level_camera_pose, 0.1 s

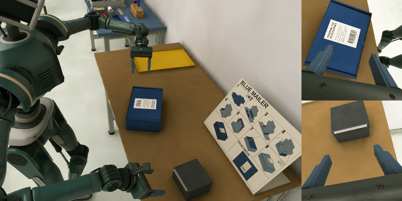R 51 776 455, 69 64 34, 43 1 -90, 80. L -20 700 1033, 0 76 -64, -100 -1 -1, 70. Base. Camera 1763, 3 66 75, 100 -4 0
R513694364569564534543501410080 L495675508500576436400499499070 B500500500

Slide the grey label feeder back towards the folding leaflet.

done
